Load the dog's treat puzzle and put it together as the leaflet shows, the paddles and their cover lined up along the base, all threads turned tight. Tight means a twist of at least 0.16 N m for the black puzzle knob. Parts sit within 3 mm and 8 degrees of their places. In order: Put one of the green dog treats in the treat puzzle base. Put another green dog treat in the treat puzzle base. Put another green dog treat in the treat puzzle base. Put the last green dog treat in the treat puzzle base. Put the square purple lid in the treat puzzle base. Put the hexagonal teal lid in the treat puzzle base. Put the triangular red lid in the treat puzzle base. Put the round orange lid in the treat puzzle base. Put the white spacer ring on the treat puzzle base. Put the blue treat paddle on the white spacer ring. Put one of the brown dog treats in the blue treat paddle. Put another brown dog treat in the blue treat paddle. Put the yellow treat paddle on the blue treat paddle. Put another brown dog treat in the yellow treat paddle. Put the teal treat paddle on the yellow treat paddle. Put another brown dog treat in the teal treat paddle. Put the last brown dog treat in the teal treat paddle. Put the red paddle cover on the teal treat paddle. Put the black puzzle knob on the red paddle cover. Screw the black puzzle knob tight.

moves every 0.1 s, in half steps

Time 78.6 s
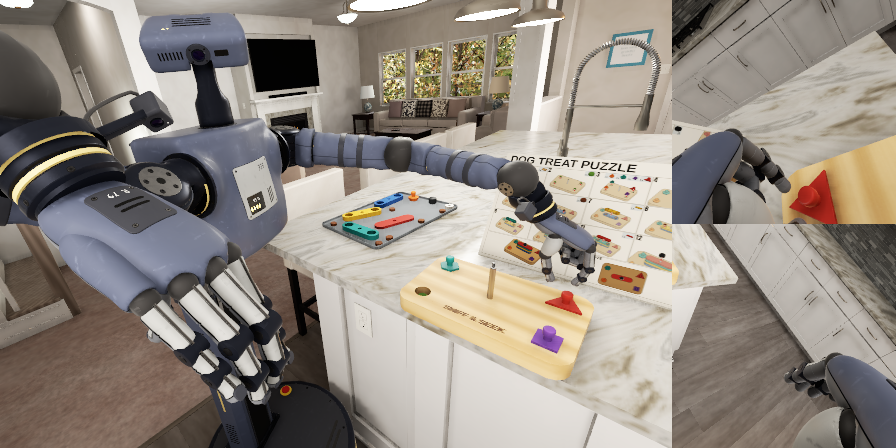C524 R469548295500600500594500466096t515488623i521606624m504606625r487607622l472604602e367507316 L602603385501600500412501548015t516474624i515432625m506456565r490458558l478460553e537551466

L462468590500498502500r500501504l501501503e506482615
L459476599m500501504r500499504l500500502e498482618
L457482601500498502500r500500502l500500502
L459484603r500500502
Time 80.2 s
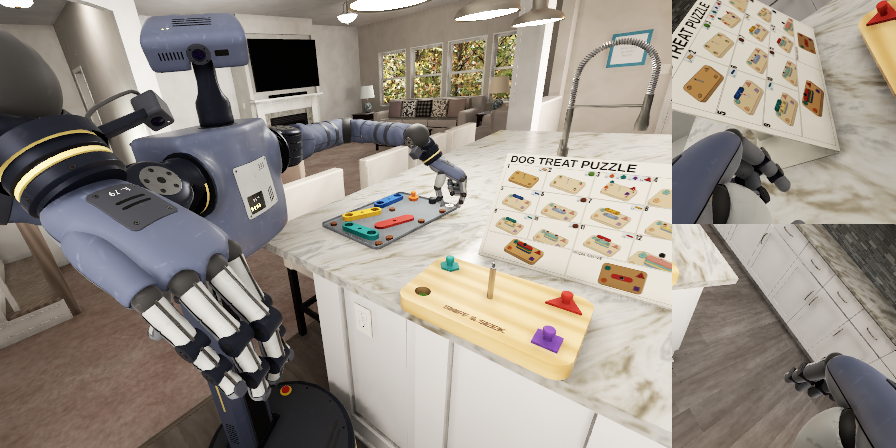C524 R469548296500600500594500466096t515488623i521606624m504606625r487607622l472604602e367507316 L574594476500600500409500542016t515475624i515431625m507456574r490460566l479461560e499543547

L483504609
L485504609500496500500
L485504611
L487504611500498500500
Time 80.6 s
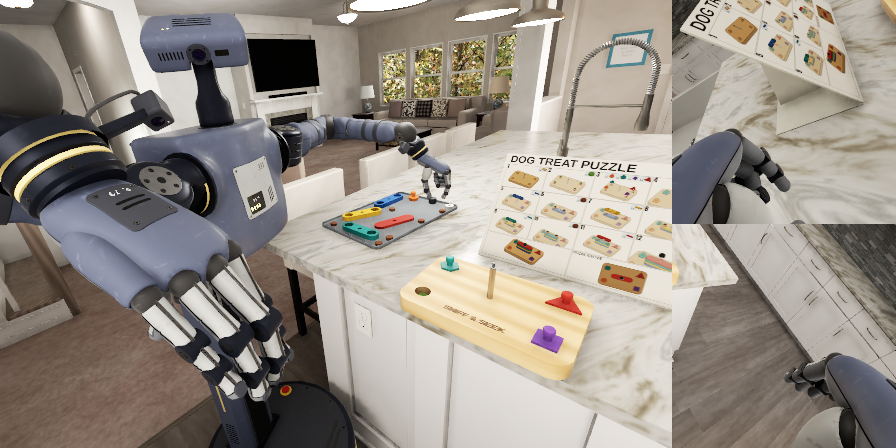C524 R469548296500600500594500466096t515488623i521606624m504606625r487607622l472604602e367507316 L571595500500600500408500540016t515475624i515431625m507456574r490460566l479461560e483540555

L489506609500498500500e443494518
L491508610
L493510610500496500500
L494512612
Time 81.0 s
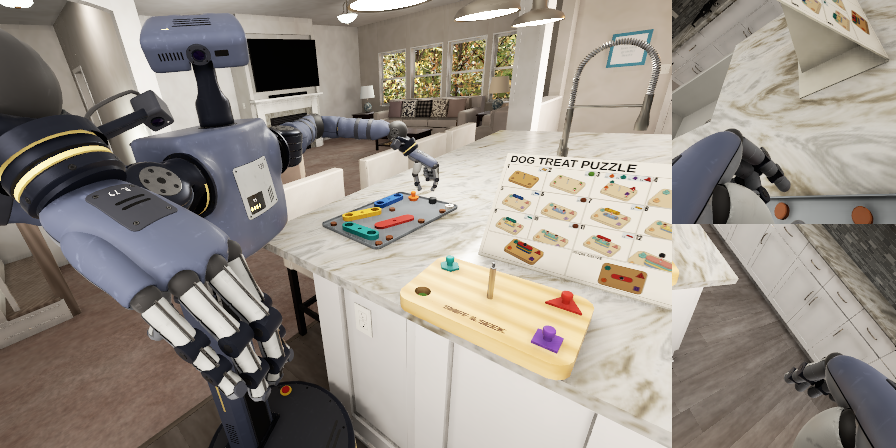C524 R469548296500600500594500466096t515488623i521606624m504606625r487607622l472604602e367507316 L569596524501600499407501538016t515475624i515431625m507456574r490460566l479461560e471539558

L494512612502498502500
L497514610502498500500
L499516608500498500500
L501518608500498500500e508512501
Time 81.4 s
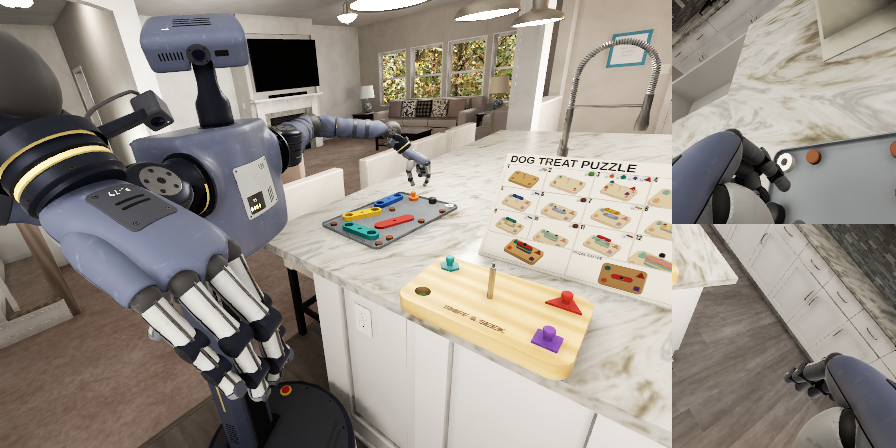C524 R468548296500600500594500466096t515488623i521606624m504606625r487607622l472604602e367507316 L568599548500600499407500536016t515475624i515431625m507456574r490460566l479461560e469538559

L503520606502498500500e516514499
L504524594502498500500e522510497
L503526578e526508496
L503526552
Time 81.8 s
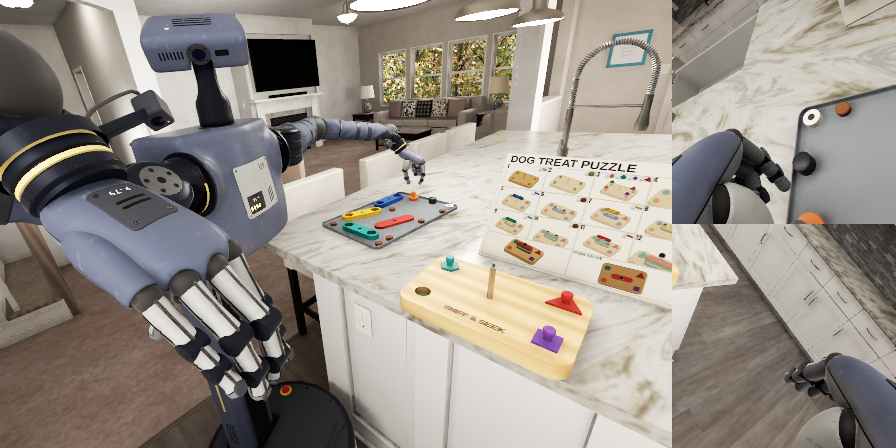C524 R469548296500600500594500466096t515488623i521606624m504606625r487607622l472604602e367507316 L569604569500600499406500535016t515475624i515431625m507456574r490460566l479461560e473541558

L502524530502498500500
L501514512
L500504504
hold
hold
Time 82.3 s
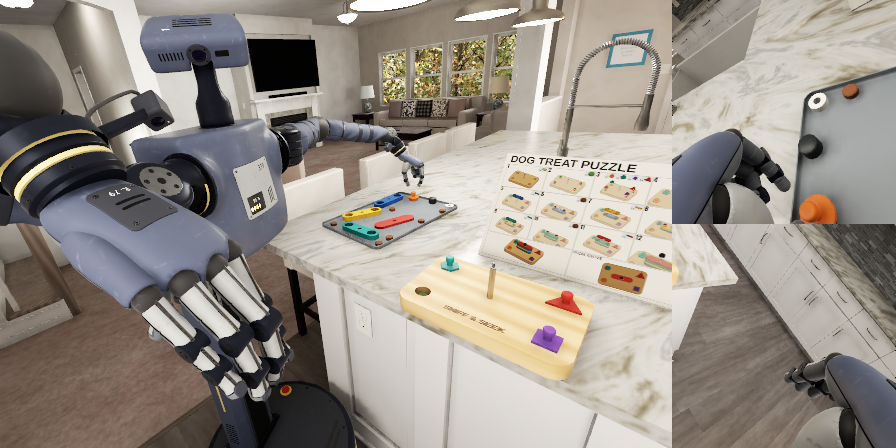C524 R469548296500600500594500466096t515488623i521606624m504606625r487607622l472604602e367507316 L569608573500600500406500534016t515475624i515431625m507456574r490460566l479461560e476542557

L500520498
L498538498
L500542498
L500534500t500496500i500504500
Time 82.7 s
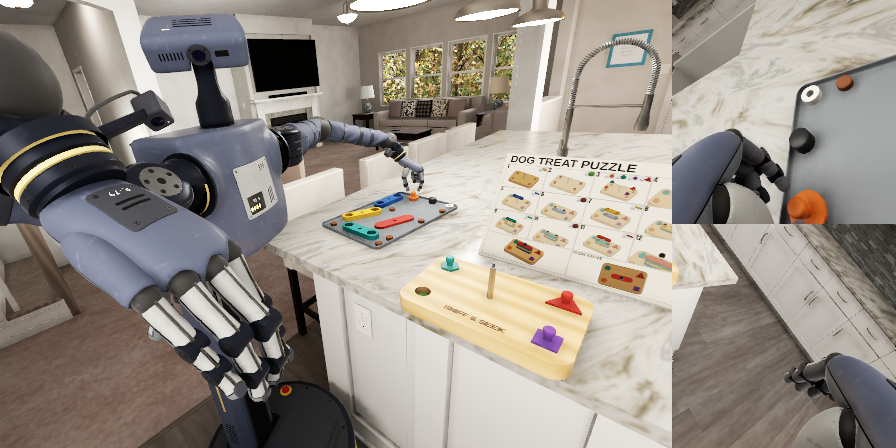C524 R469548296500600500594500466096t515488623i521606624m504606625r487607622l472604602e367507316 L569614572500600500406500534016t515475624i515431625m507456574r490460566l479461560e477542557

L500520500t500492500i501508500
Lt500495499i501505499r500500499
Lt500499500i500503500r499500500
Lt500499500i500502500
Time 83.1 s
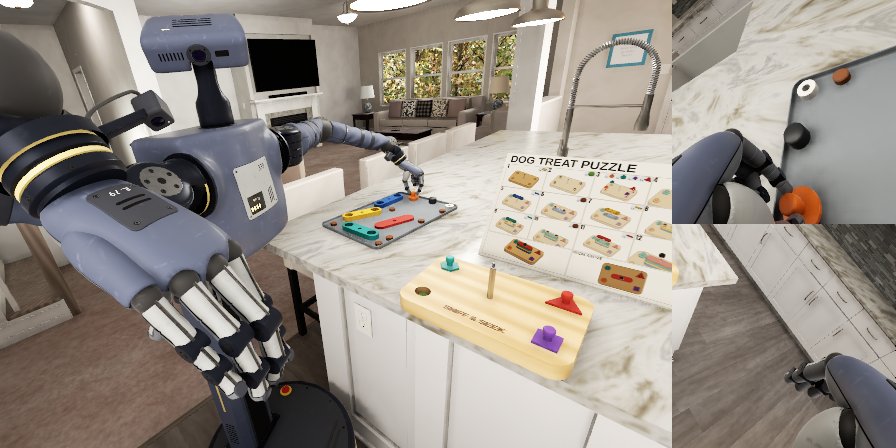C524 R469548296500600500594500466096t515488623i521606624m504606625r487607622l472604602e367507316 L569616572500600500406500534008t515470624i516437625m507456574r490460566l479461560e478542557

L500500500t500495499i500506499m500500499
Lt501488497i502512496m500500497r500500497l500500498
L500498498t501484495i502516494l501500497
L498490496m500500497
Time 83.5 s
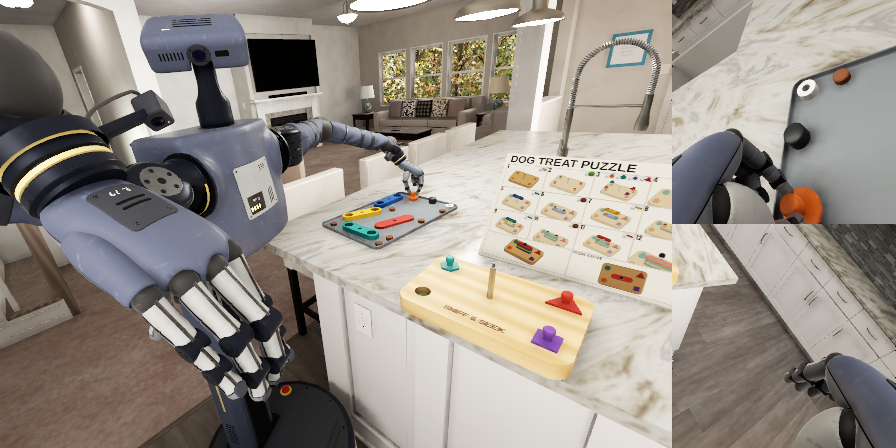C524 R469548296500600500594500466096t515488623i521606624m504606625r487607622l472604602e367507316 L569616572500600500406500534006t515469624i516440625m507456572r490460564l479461558e478542557

L497478490500502500500t501484495m500500497r500500497l501499497
L494474470500506500500m500500497
L490476447500510500500m500500497r500500497l500500498
L485478423498514500500m500500497r500499497l500500498
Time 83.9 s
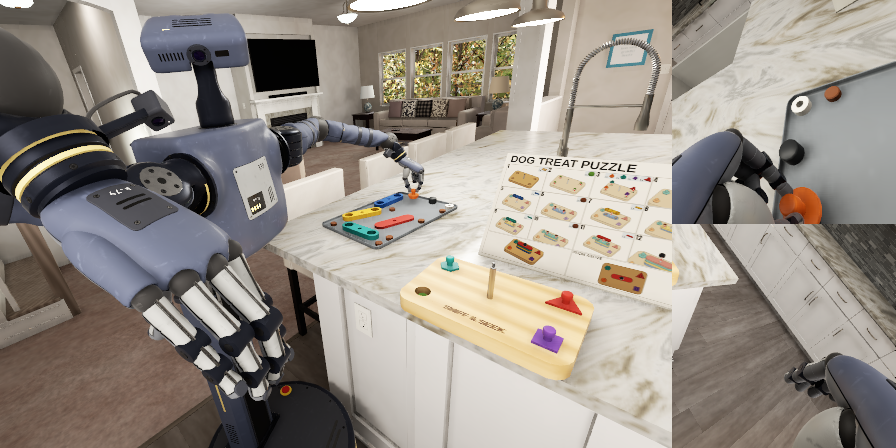C524 R469548296500600500594500466096t515488623i521606624m504606625r487607622l472604602e367507316 L568612566500600500408500538005t515468624i516440625m507456569r490460561l479460555e474541558

L482480407498516500500
L483484397500518500500t502485495m500500497r500499497l500499498
L481486392500518500500
L481488392500518500500m500500497r500499498l500499498e486500503
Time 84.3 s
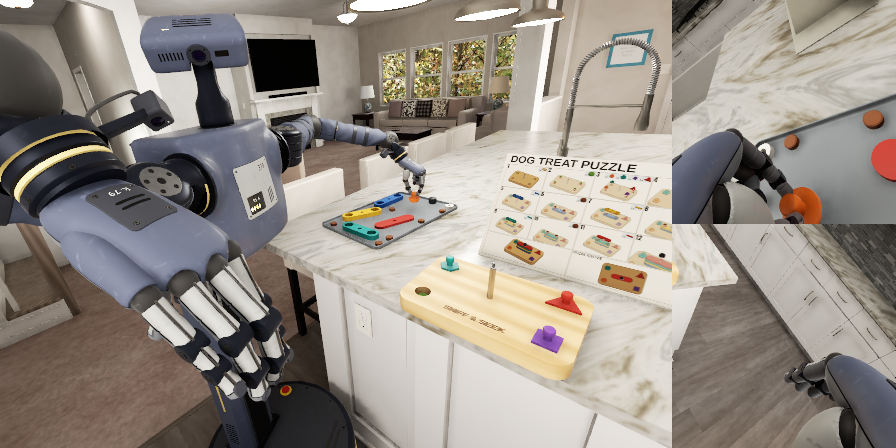C524 R469548296500600500594500466096t515488623i521606624m504606625r487607622l472604602e367507316 L564608544500600501413500550005t515468624i516440625m507456565r490459558l478460553e468539559

L481488392498520500500
L481490392498520502500
L481492394500518502500m500499499r500499499l500499499
L481494392500518500500
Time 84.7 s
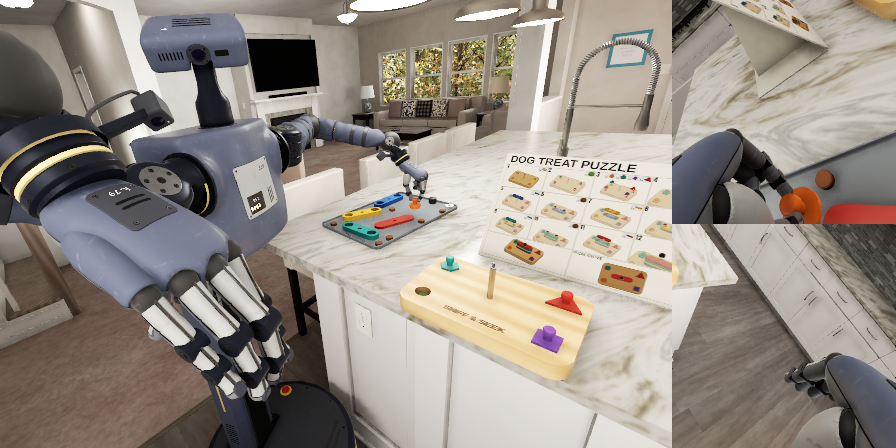C524 R469548296500600500594500466096t515488623i521606624m504606625r487607622l472604602e367507316 L559606521500600501421500562005t515468624i516440625m507455563r490458557l478459551e468539559

L481492392498520500500
L479492392498520500500
L479494392498518500500
L481496392500518500500
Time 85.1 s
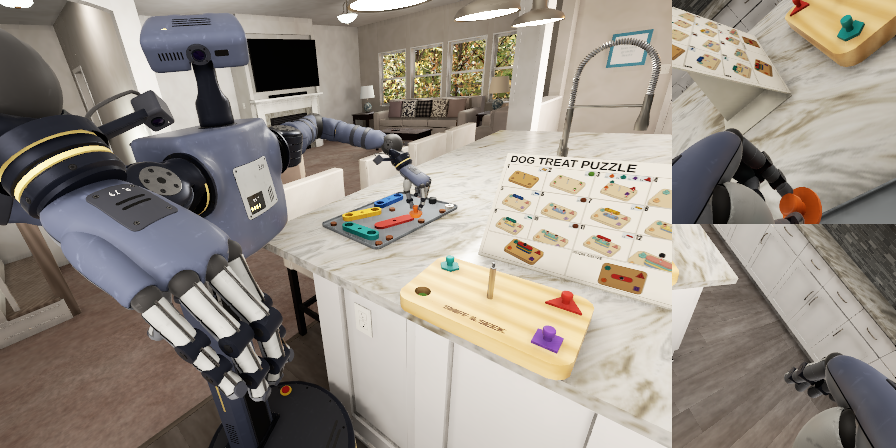C524 R469548296500600500594500466096t515488623i521606624m504606625r487607622l472604602e367507316 L555604497500600500431500572006t515468624i516440625m507455563r490458556l478458551e474539558

L481496392500520500500
L481496392498520500500
L481496392498518502500
L481496392500518502500
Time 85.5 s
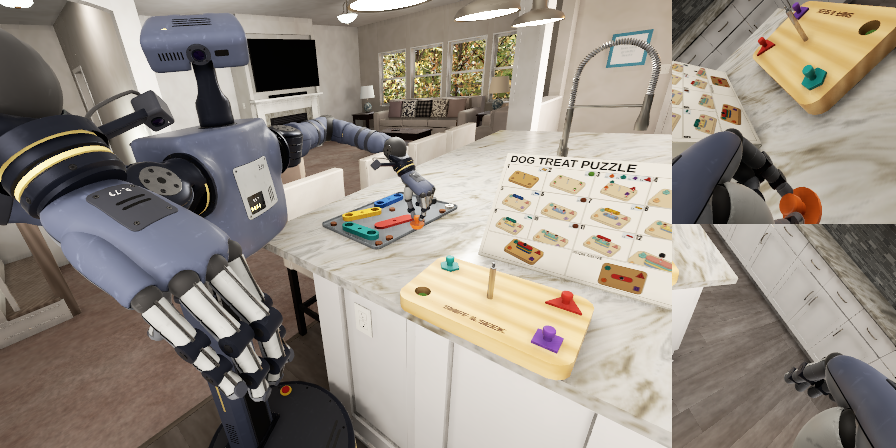C524 R469548296500600500594500466096t515488623i521606624m504606625r487607622l472604602e367507316 L551604474500600500442500581006t515468624i516440625m507455563r490458556l478458551e487542554

L481496392500518500500
L481498392500520498500e579512459
L481498392500520500500
L481496392498518500500
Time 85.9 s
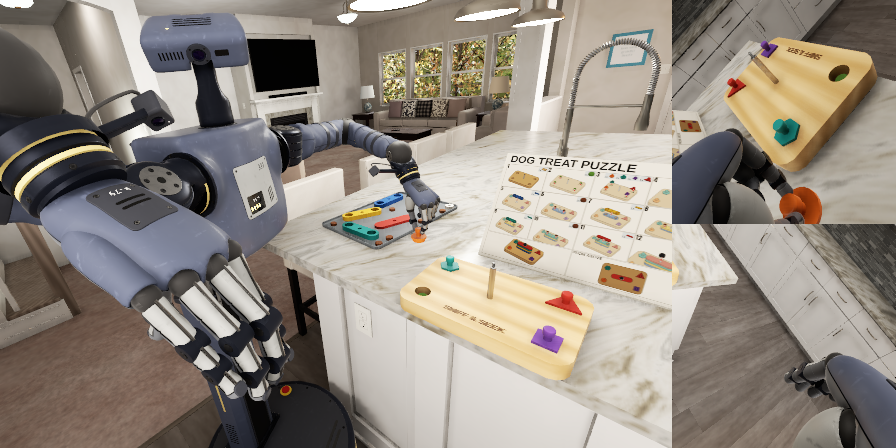C524 R469548296500600500594500466096t515488623i521606624m504606625r487607622l472604602e367507316 L546603450500600500454500589006t515468624i516440625m507455563r490458556l478458551e504545544

L479500392498518500500
L479500392500520500500
L481500392500520500500
L481500392498518500500e568506412
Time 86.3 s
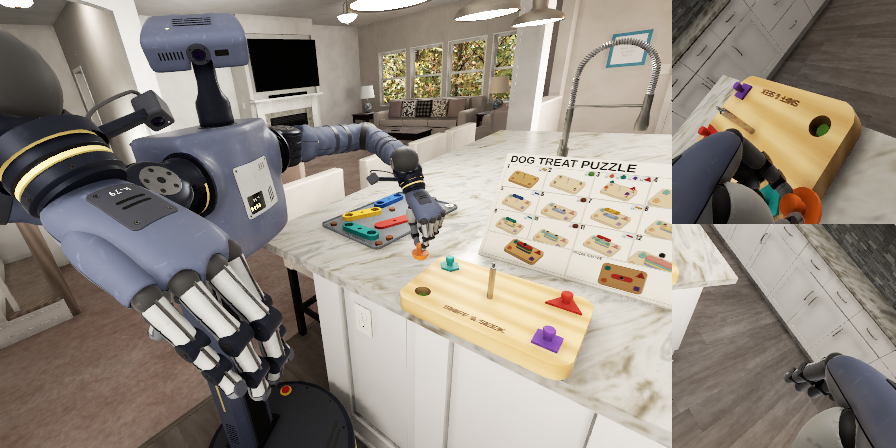C524 R469548296500600500594500466096t515488623i521606624m504606625r487607622l472604602e367507316 L542603427500600500468500595006t515468624i516440625m507455563r490458556l478458551e520549528

L481502396498518500500
L482502405500516498500
L485506419500514500500
L490508441498510500500
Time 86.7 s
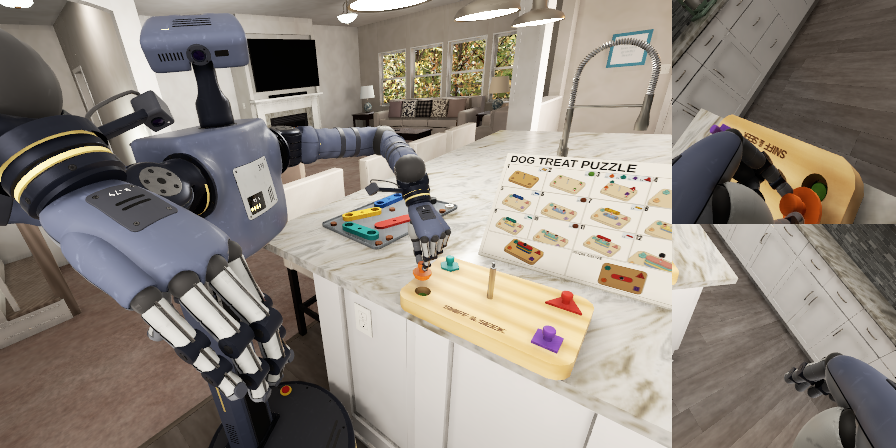C524 R469548295500600500594500466096t515488623i521606624m504606625r487607622l472604602e367507316 L538604406500600500480500598006t515468624i516440625m507455563r490458556l478458551e531550510

L493508461498506500500
L495504482
hold
hold
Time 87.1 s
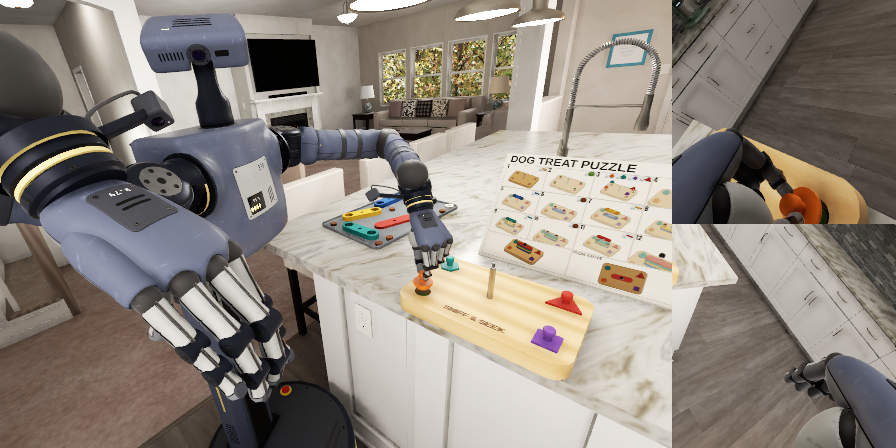C524 R469548296500600500594500466096t515488623i521606624m504606625r487607622l472604602e367507316 L537605401500600500482500598006t515468624i516440625m507455563r490458556l478458551e533552505

hold
L500500500500502500500
L500506500
L500518500
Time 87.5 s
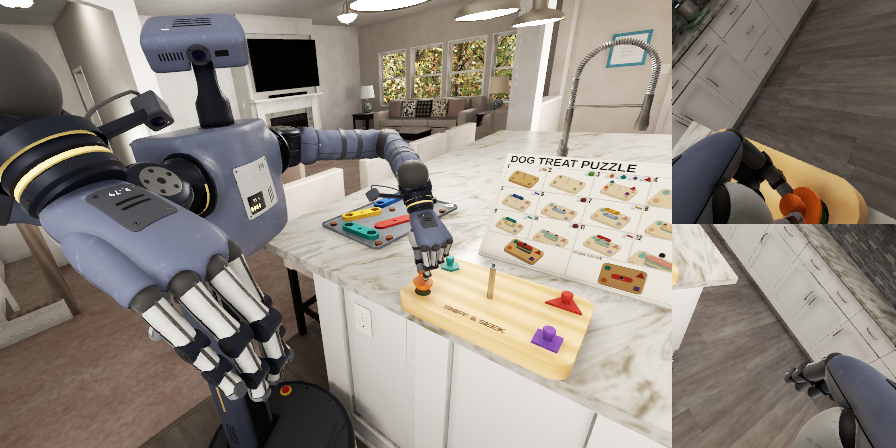C524 R469548296500600500594500466096t515488623i521606624m504606625r487607622l472604602e367507316 L537605401500600500483500599006t515468624i516440625m507455563r490458556l478458551e533552505

L500526500
L500528500
L500520502
L498510502
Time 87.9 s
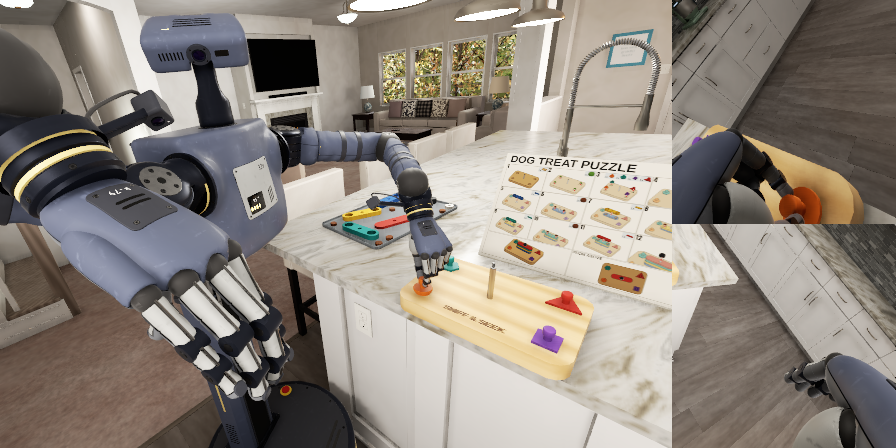C524 R468548296500600500594500466096t515488623i521606624m504606625r487607622l472604602e367507316 L537610401500600500483500599006t515469624i516440624m507455563r490458556l478458551e533554505

hold
L500502498
L500500500
Lt501492498i501507498
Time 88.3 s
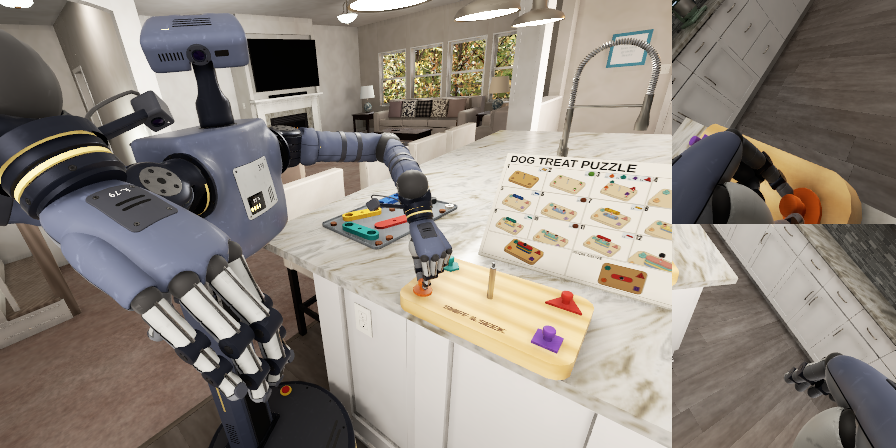C524 R469548296500600500594500466096t515488623i521606624m504606625r487607622l472604602e367507316 L537611401500600500483500599006t515469624i516440624m507455563r490458556l478458551e533555504

L500498500t501500500i500501500
Lt500502500i500499500
L500496500t500503500i500498500
L502488502t500503500i500496500
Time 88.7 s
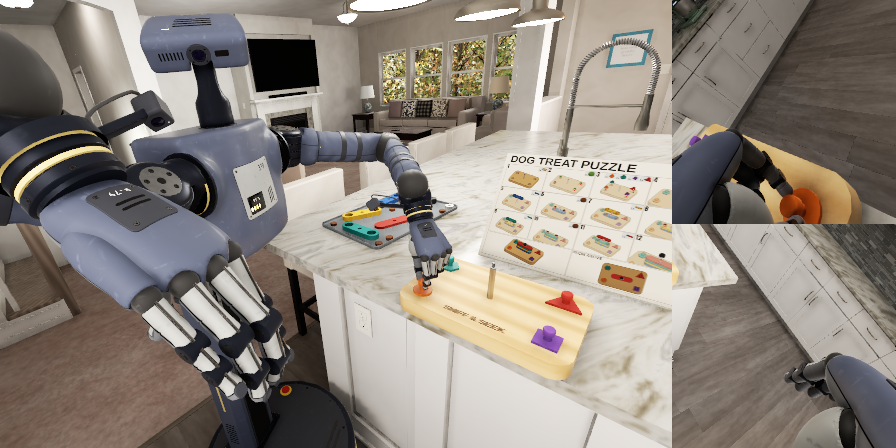C524 R469548296500600500594500466096t515488623i521606624m504606625r487607622l472604602e367507316 L537611401500600500483500599010t515471624i516438625m507455563r490458556l478458551e533555504

L504476506500498498500
L509470521500492498500t500506500i500492500m500500502r500501502l500501501
L517472543498484500500t500506500i499493500m500501506r500503503l501503503e485478543
L530478568494476500500i499493500r500501506l501502505
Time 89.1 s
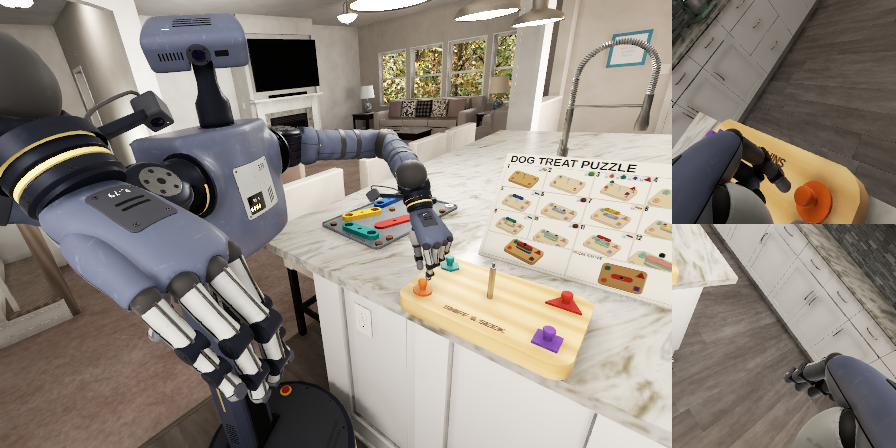C524 R469548295500600500594500466096t515488623i521606624m504606625r487607622l472604602e367507316 L539605405501600499477501597018t515476624i515431625m507455565r490459558l478460552e531551510

L538484589494468498500m499500506r500501504
L543490601494464498500m499500505r500500503
L545492605494462498500t500501501m500501505r500500502l500499503
L545494605494462498500m500501504r500500502
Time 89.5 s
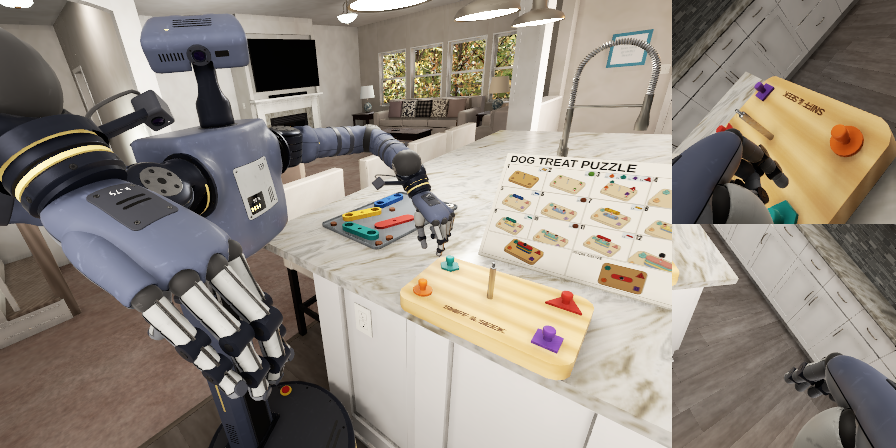C524 R469548296500600500594500466096t515488623i521606624m504606625r487607622l472604602e367507316 L548602426503600494453506588022t515479624i515427625m506456572r490460562l478461556e520550529

L545498603494462496500m500500502r500500502l500500502
L545498603494462496500r500500502l500500501
L545500603494462496500r500500502l500500501
L545500603496462496500r500500502l501500501
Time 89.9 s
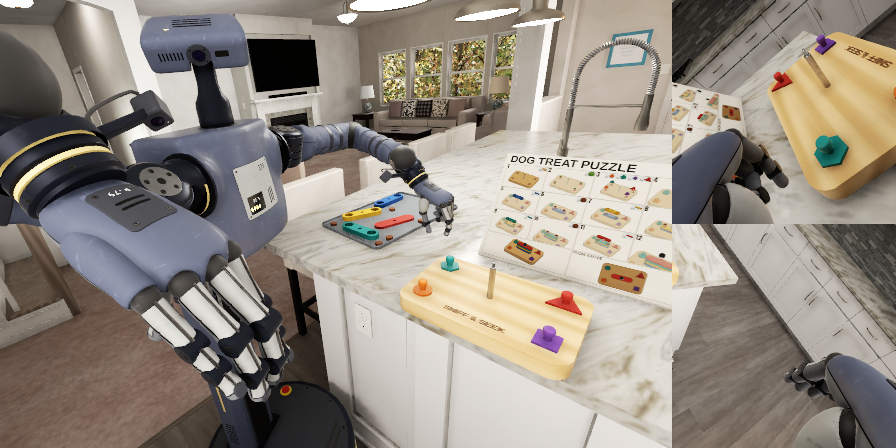C524 R469548296500600500594500466096t515488623i521606624m504606625r487607622l472604602e367507316 L559602448508599491430512570023t514479625i515427625m506456574r490460565l478460558e505547543

L545502603496462494500
L545502603496464494500
L545502603496462494500l500501501
L545504603498462494500
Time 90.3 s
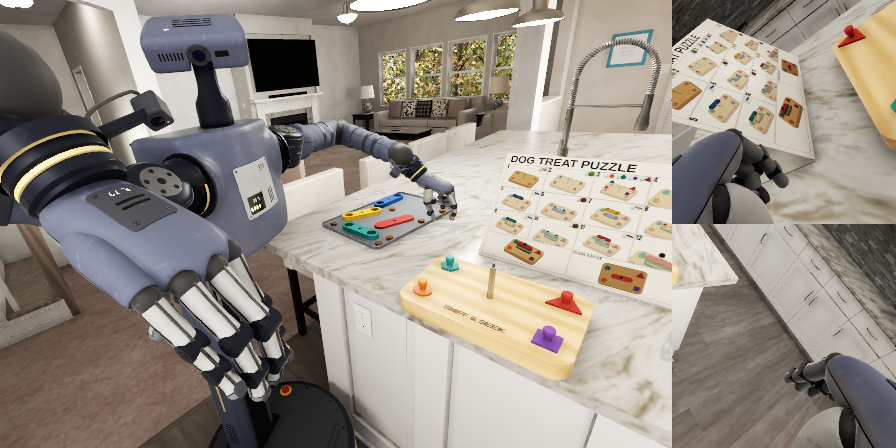C524 R469548296500600500594500466096t515488623i521606624m504606625r487607622l472604602e367507316 L569602471515599491414517547023t514479625i515427625m506456574r490460566l479460559e493544551

L545504603498462494500
L545504603499462492500
L545504601499462492500
L545506601499462492500
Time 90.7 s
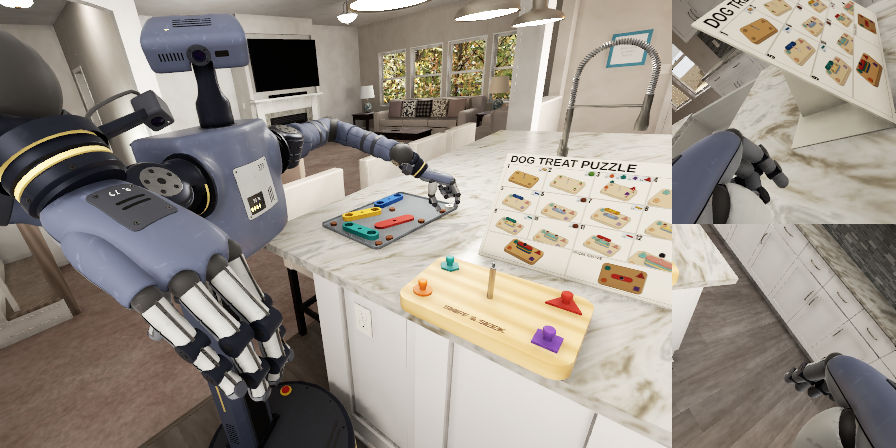C524 R469548296500600500594500466096t515488623i521606624m504606625r487607622l472604602e367507316 L579603494522597495405522521023t514479625i515427625m506456574r490460566l479461560e487542554

L545506601501462492500
L545508601500462494500
L545508601500462494500
L545508601503462492500
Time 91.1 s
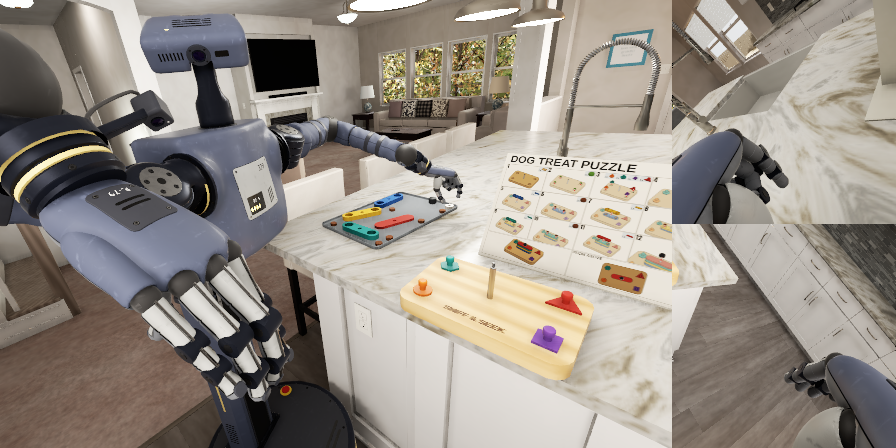C524 R469548296500600500594500466096t515488623i521606624m504606625r487607622l472604602e367507316 L590604516527596502404527493023t514479625i515427625m506456574r490460566l479461560e486542554

L545510599503462492500
L544512595503464492500
L540512585502468494500
L531512568502474494500
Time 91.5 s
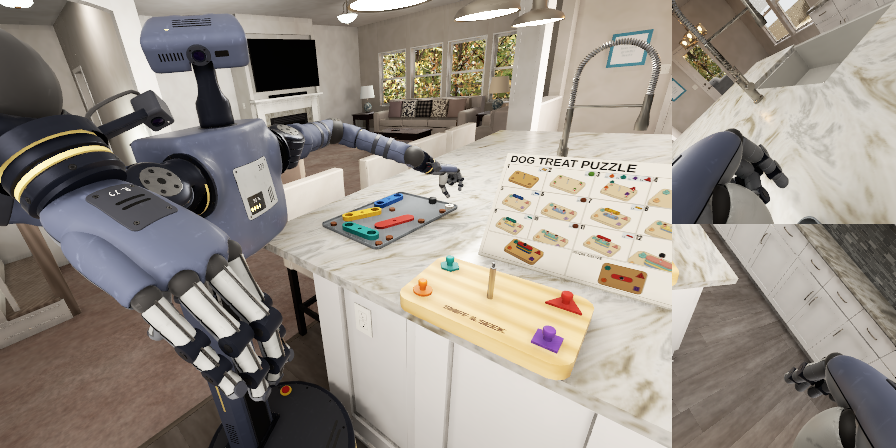C524 R469548296500600500594500466096t515488623i521606624m504606625r487607622l472604602e367507316 L599607537530595510411532469023t514479625i515427625m506456574r490460566l479461560e491544552

L521512548502480496500e521506491
L512510527502488498500e514502495
L505504510e508498499
hold
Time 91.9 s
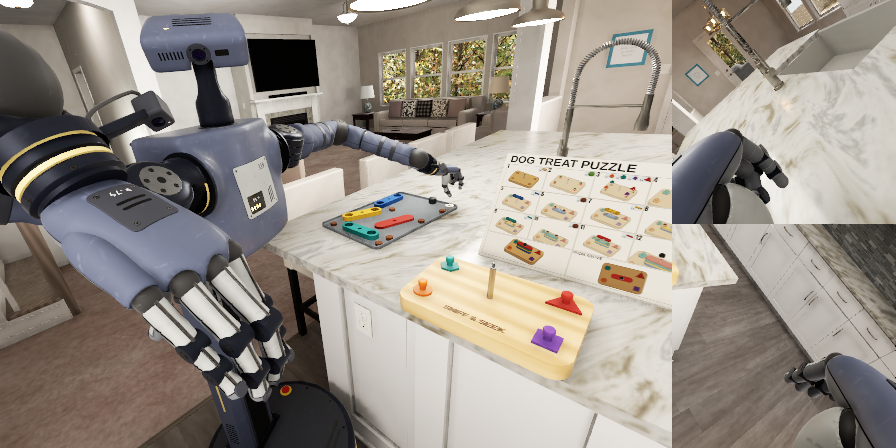C524 R469548296500600500594500466096t515488623i521606624m504606625r487607622l472604602e367507316 L603609544531594514415534460023t514479625i515427625m506456574r490460566l479461560e494545550

L500498500
hold
L500506498
L500520498
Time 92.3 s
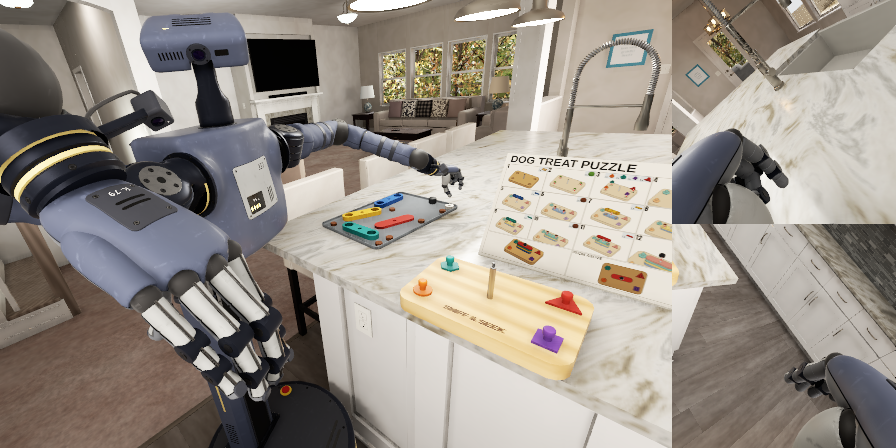C524 R469548296500600500594500466096t515488623i521606624m504606625r487607622l472604602e367507316 L603610544531594514415534461023t514479625i515427625m506456574r490460566l479461560e494545550

L498530498
L498536498
L500534500
L500526500
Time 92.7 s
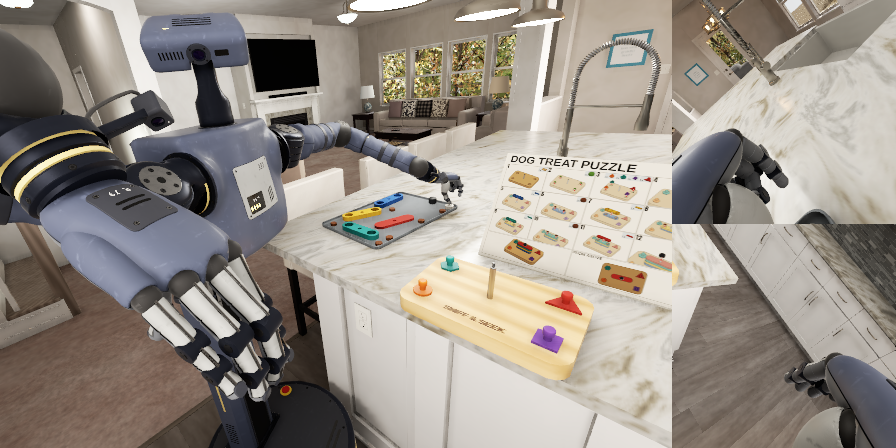C524 R469548296500600500594500466096t515488623i521606624m504606625r487607622l472604602e367507316 L603617544531594514415534460023t514479625i515427625m506456574r490460566l479461560e496547549

L494514498
L484506495
L476500494
L474498494
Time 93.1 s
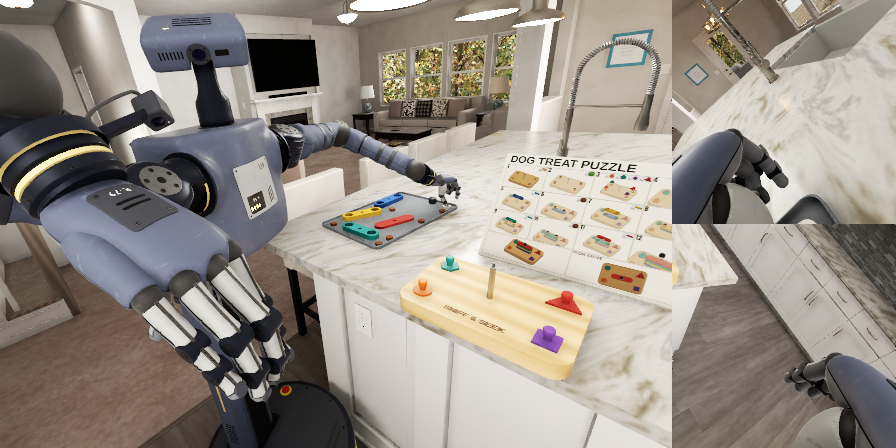C524 R469548296500600500594500466096t515488623i521606624m504606625r487607622l472604602e367507316 L599618543531594514415534461022t515479625i515427625m506456574r490460566l479461560e495547550

L476500492
L476500492
L480496495
L490488497496502502500
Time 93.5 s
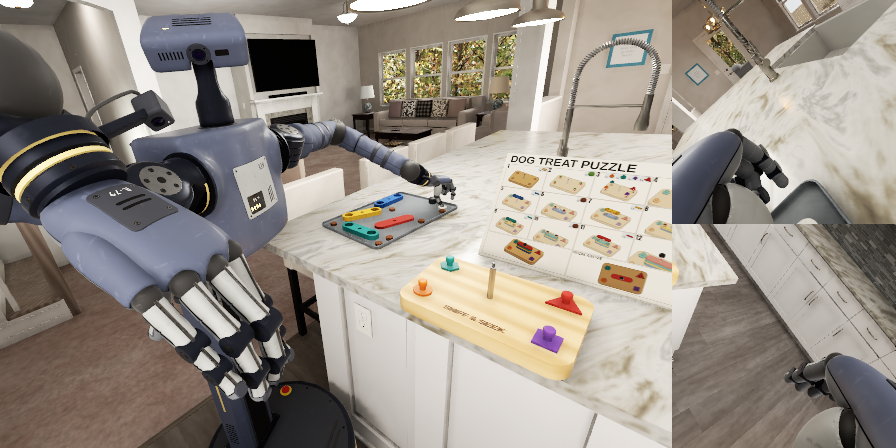C524 R469548296500600500594500466096t515488623i521606624m504606625r487607622l472604602e367507316 L595618542531594514415534461022t515479625i515427625m506456574r490460566l479461560e491545552

L496482500492504505500
L494484500485506511500
L490488499479508517500
L490486499475510520500
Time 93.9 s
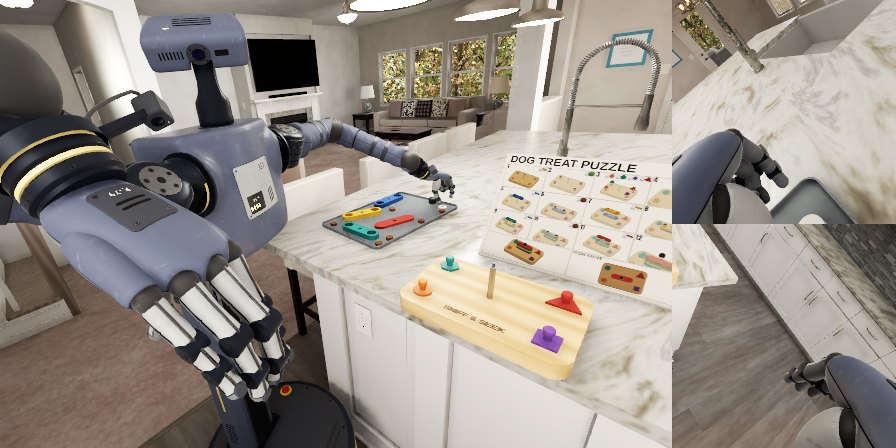C524 R469548296500600500594500466096t515488623i521606624m504606625r487607622l472604602e367507316 L593615541522598501410521461022t515479625i515427625m506456574r490460566l479461560e488543553

L490484497473510520500
L492486497475510516500
L494488500479508515500
L494492498485504511500
